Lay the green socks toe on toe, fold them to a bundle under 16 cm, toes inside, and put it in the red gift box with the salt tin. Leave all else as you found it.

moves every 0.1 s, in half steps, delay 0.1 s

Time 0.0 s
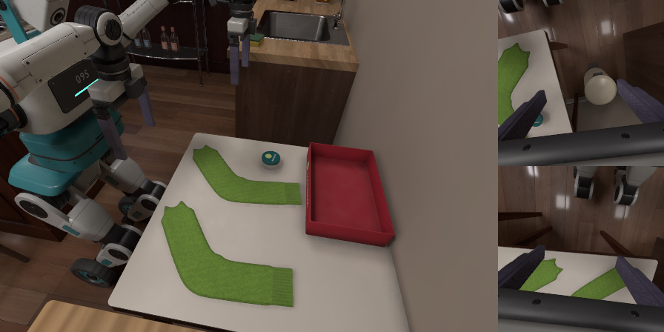C544 R437606380500600500521500598128e402551315 L500596459500600500521500598128e442543504

hold
B505500496
B517500488
B528500481
B530499480
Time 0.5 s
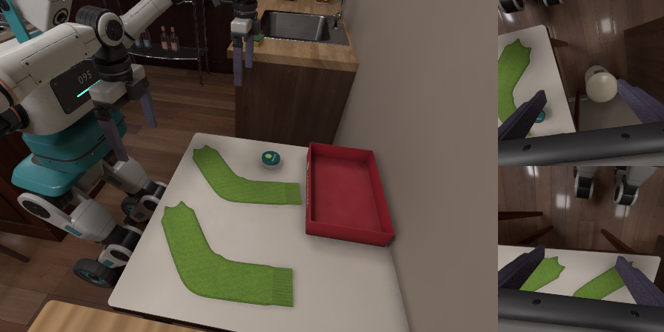C544 R441606376500600500524500597128e404551312 L507596453500600500524500597128e451543500

B520499487
hold
B500500500
B500501500
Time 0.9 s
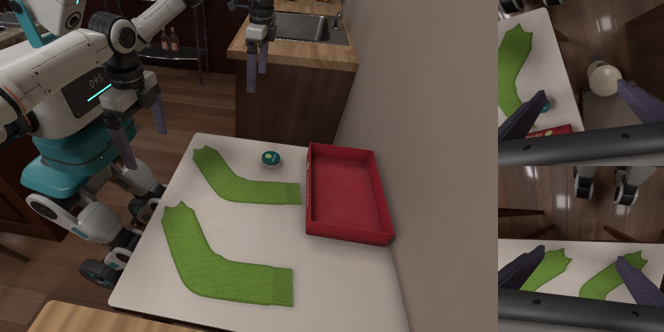C544 R445605373500600500527500596128e407551309 L513596448500600500527500596128e458543496

B502500498
B503500497
B505500497
B506500497
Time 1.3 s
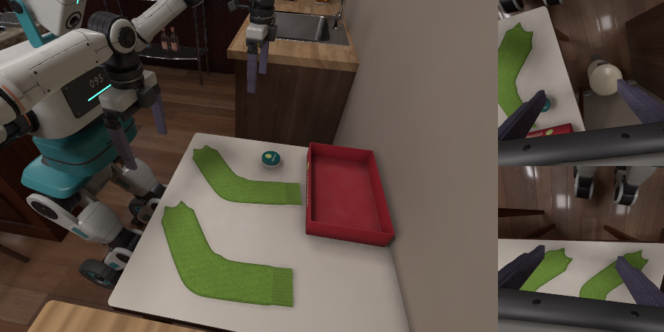C544 R446606372500600500527500596128e407551309 L514596446500600500527500596128e460543496

B506500496
B507500495
B508500495
B508500494
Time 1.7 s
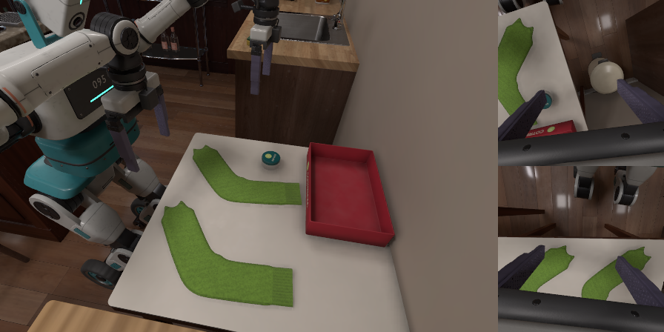C544 R449606370500600500529500596128e409551307 L518596443500600500529500596128e464543493

B508500494
B509500494
B510500494
B510500493
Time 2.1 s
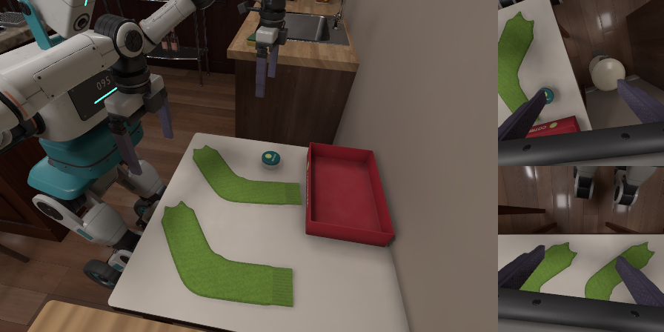C544 R451606367500600500531500595128e410551306 L522596439500600500531500595128e469543491

B510500493
B510500493
B511500493
B511500493
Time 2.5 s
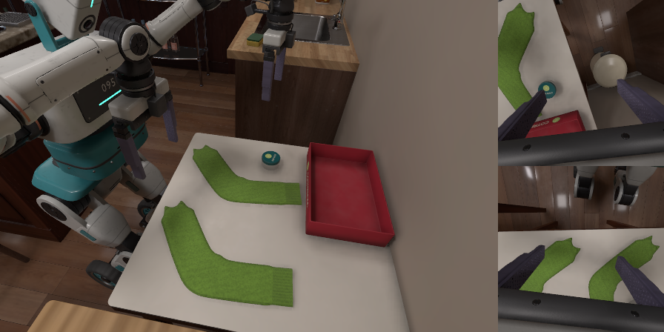C544 R455606364500600500533500594128e412551303 L527596435500600500533500594128e475543487

B510500493
B510500493
B510500493
B510500493
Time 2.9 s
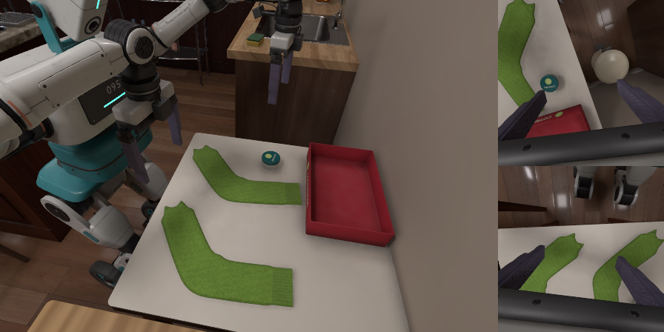C544 R458606361500600500535500594128e414551301 L531596430500600500535500594128e481543483

B509500493
B509499494
B509499494
B508500494
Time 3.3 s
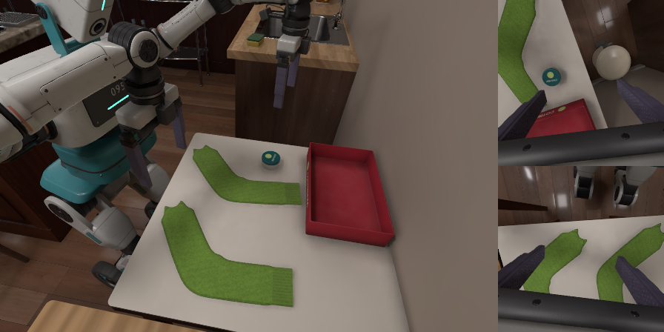C544 R460606358500600500537500593128e415551299 L535596425500600500537500593128e486543480

B507501495
B506500496
B506500496
B505500496
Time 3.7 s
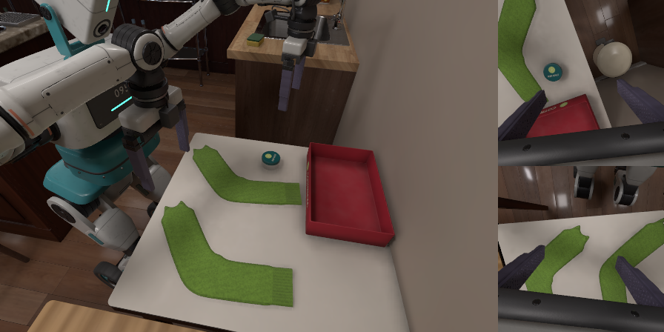C544 R462606356500600500538500592128e416551298 L538596422500600500538500593128e489543477

B504500497
B503500498
B503500499
hold
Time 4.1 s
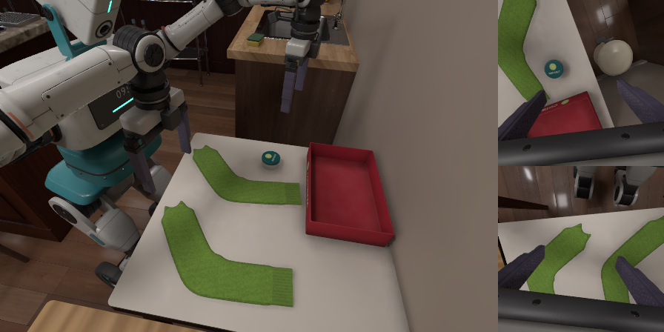C544 R463606355500600500539500592128e417551297 L540596421500600500539500592128e491543476

B501500499
hold
hold
hold
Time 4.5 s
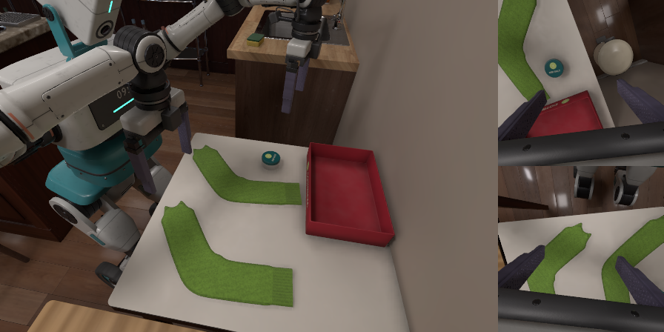C544 R463606355500600500539500592128e417551297 L540596420500600500539500592128e492543476

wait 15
R509506491500498500460 L487506487500504500460
R522512482500498500460 L470516470500508500460
R536518469500498500460 L450524453500512500460
R547522461500496500460 L437530440500516500500
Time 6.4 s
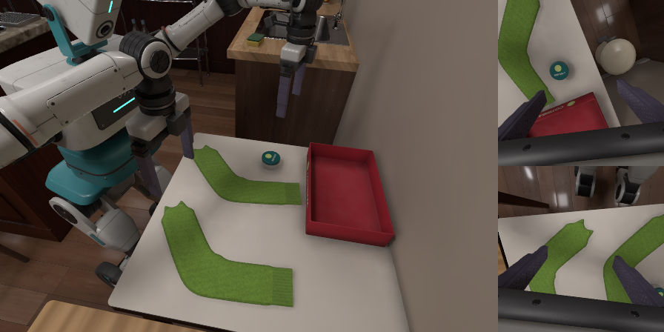C544 R468608351500600500537500593096e418553296 L534599414500600500544500590124e491543475

R552526456500494500460 L431534434500518500460e498494479
R554526455499494498464 L430536432498518501460e497492472
R552526456499494498500 L428534433498518501460
R552526456499494498500 L426534432498518501475
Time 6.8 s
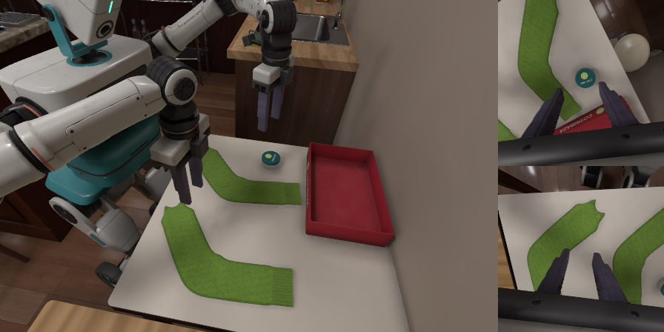C544 R480614341500600500533500594042e421558295 L518607399501600500556500583044e491542469

R554526455499494498500e516512505 L428536433501518502500
R552526456500494500500 L430534432501518502500
R552524456499494498500 L428534433498518501500e495500445
R552526456499494498500 L428536433498518501500e492500444
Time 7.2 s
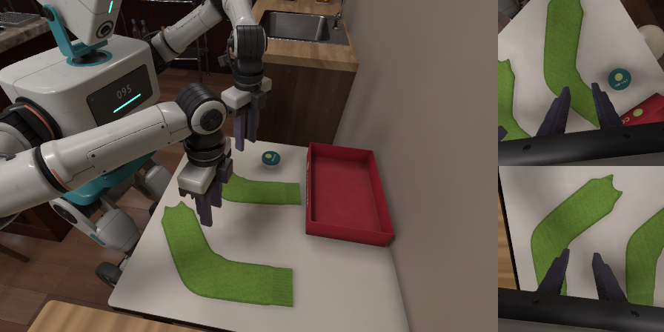C544 R491620331499600501529500596042e426562297 L502615384500600500567500574038e491542458

R552526456499494498500 L428534433498518501500e491504437
R554526455499496498500 L430534432498518501500e489508434
R554526455499496498500 L430534432500518500500
R552524456499494498500 L428536433500518500500
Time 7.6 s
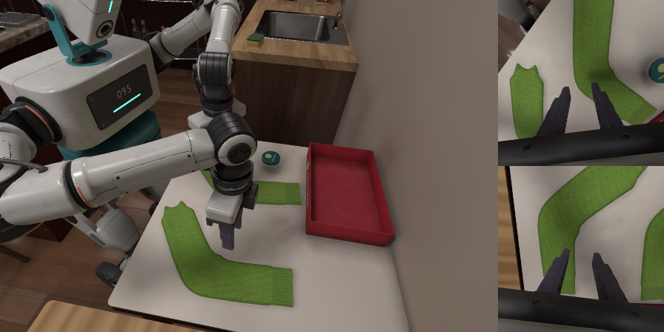C544 R503625322500600501525499597042e432566300 L486622369500600501577499564038e488543443

R552526456497494499500 L428536433498518501500
R553526458499494498500 L428534433498518501500e471518429
R553528458499494498500 L430536432498518501500e466520428
R548532458499494498500 L435542436498516501500
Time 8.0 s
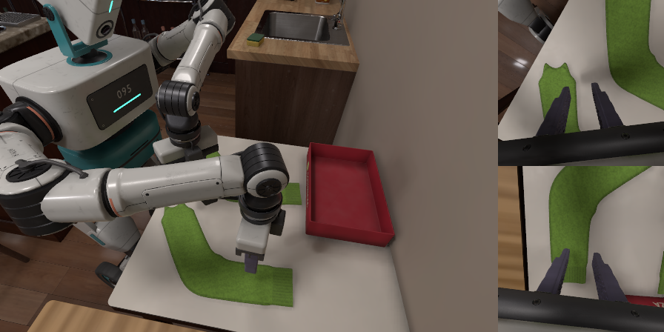C544 R515631312500600501520499598042e440571308 L470630354500600501585500553038e482548426

R535550471 L456556457498512501500
R520566486 L478568478
R509558496 L493558490
R502536499 L499538498499502498500
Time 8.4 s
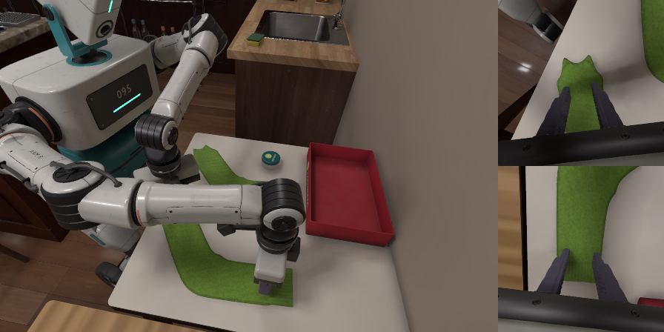C544 R520643308500600500518500598042e445578312 L464643347500600500588500548038e480556418

R500516500 L501516502
hold
hold
hold
R500504500501500502490 L501506502500500500490
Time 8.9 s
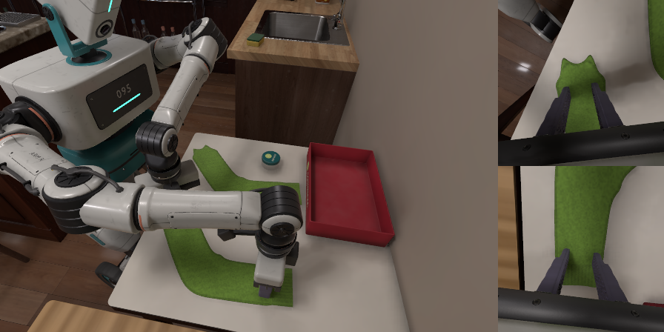C544 R520645308501600500519500598042e445578311 L464645347500600500588500547038e480556417

R500504500501500502490 L501508502500500500490
R500504500500500500490 L501508502501500502490
L501508502501500502490
R500504500500500500490 L501508502502500499490
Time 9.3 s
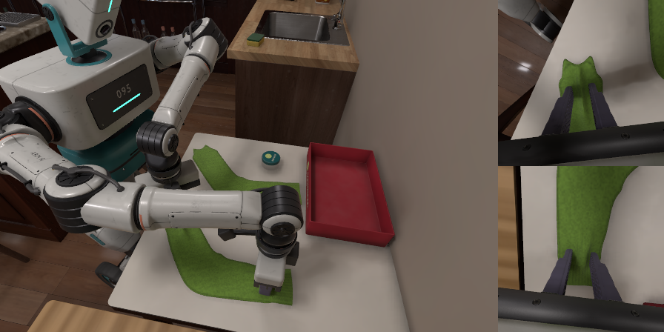C544 R520645308500600500518500598032e445578312 L464645347500600499588500547021e480556418

R500504500500500500490 L501508502502500499490
R500504500501500502490 L501508502500500500490
R500504500501500502490 L501508502501498502494
R500504500500500500494
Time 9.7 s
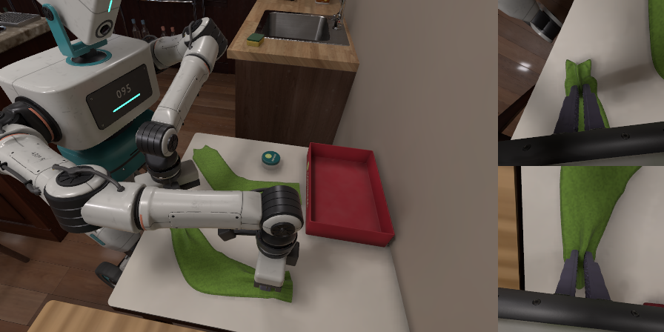C544 R520645308500600500518500598012e445579312 L464645347500600499588500548004e480556418

R500504500500500500494
hold
hold
hold
R498486505 L499490507
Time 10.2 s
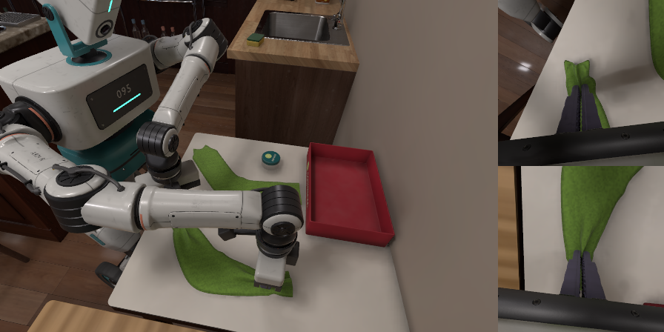C544 R520645308500600500518500598004e445578312 L464645347500600500588500548004e480556417

R499466512 L499470512e496474513
R499442521 L498444519e496462522
R496430529 L495430525
R496432542501498497500 L492432538
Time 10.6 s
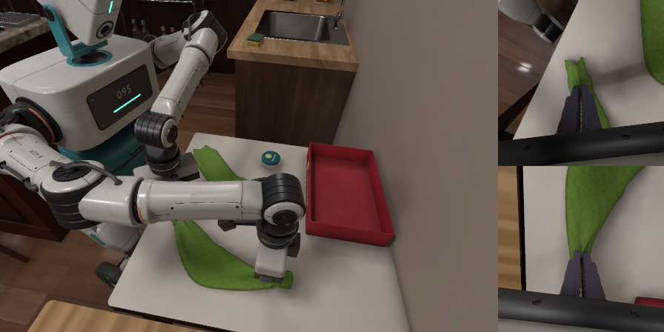C544 R520636311500600500518500598004e445573313 L463636350500600500588500548004e480549422

R495440558500496496500 L490440552500498500500
R495452574498496492500 L487452567500494500500
R495466588499494489500 L486466579502492499500
R493476593500494491500 L485474581503494501500e507464568
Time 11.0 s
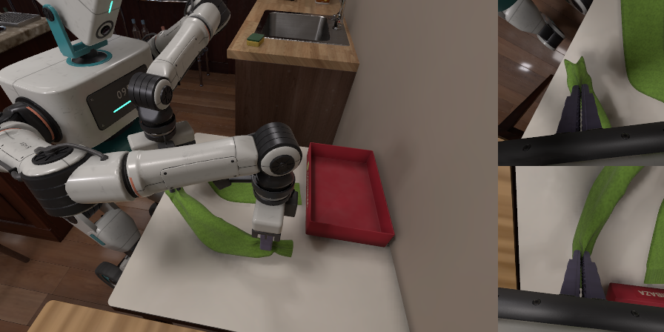C544 R518624325505600499516500599004e442566311 L461624363500600499586500550004e482540436

R493478589500494491500 L486478579501494502500
R493484571499494494500e497480508 L487482564501494502500
R497488548500496496500 L492488542
R498496523 L495496521503498501500
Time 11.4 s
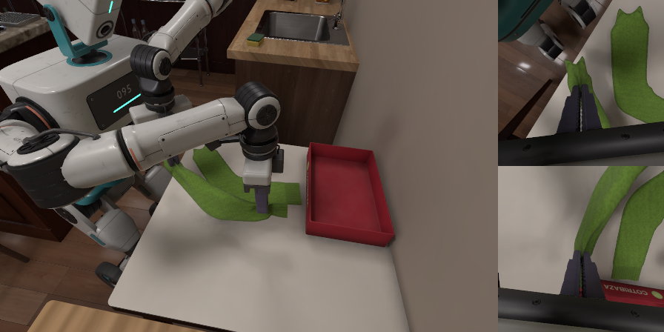C544 R517619343511599498511501599004e441562313 L458619378500600499584501554004e483535448

hold
L500500500
hold
R500500500
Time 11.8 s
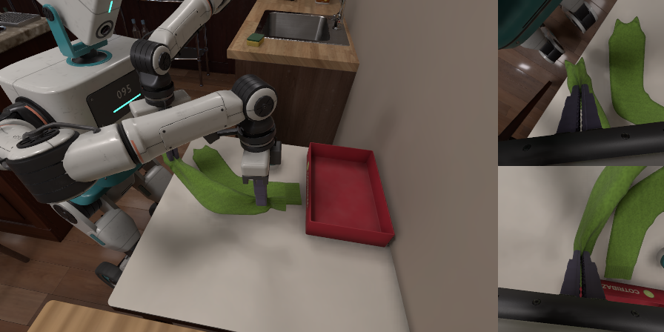C544 R517619344512599499511500599004e441562313 L457619380500600500584500555004e483535449

hold
hold
hold
hold
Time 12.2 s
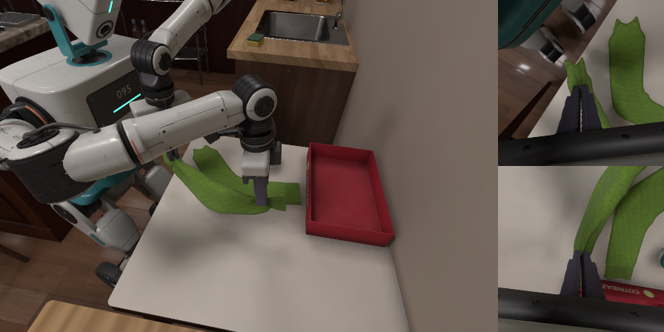C544 R517619344512599499511500599004e441562313 L457619380500600500584500555004e483535449

R510504515 L508502516
R520506535 L518506536
R527510554 L529510555500502500500
R531516563499502498500 L535516565e518506567
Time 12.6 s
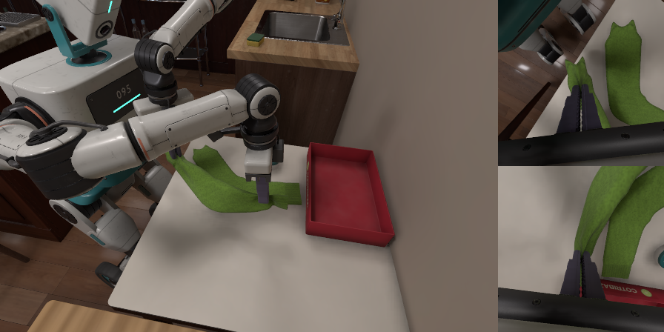C544 R519620350512599499511500599004e446563319 L460620385500600500584500554004e486536456

R533526562 L536526567e516510568
R533534557 L533532562e517518561
R531540554 L531540554e517522552
R529544550 L529544548e516522546
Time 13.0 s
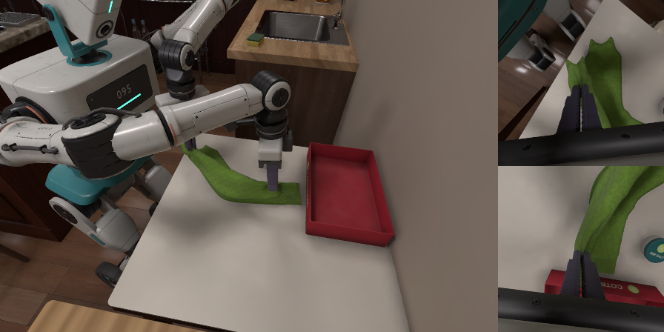C544 R526626363512599498512500599004e452567332 L468626399500600500584500554004e490540470

R527544545 L525544546e513522540
R524544539 L522544540e511522535
R516542528 L516544528e511520521
R511542517 L511542517e510518506
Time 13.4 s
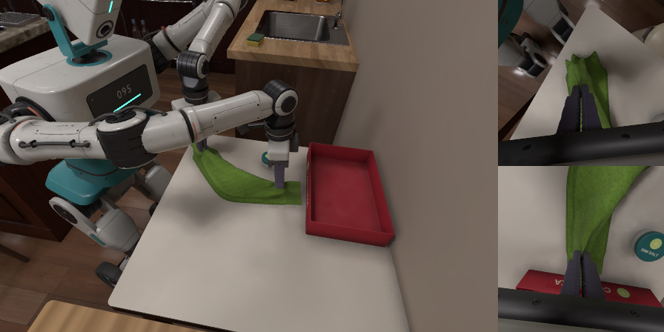C544 R532636373512599498512500599004e456573342 L473636409500600500584500554004e492545478

R505538506 L505538506e511514495
R501532502500500500532 L500532500500502500540e510510488
R499520498 L499520498500502500540
R499510498 L500508500499500498540
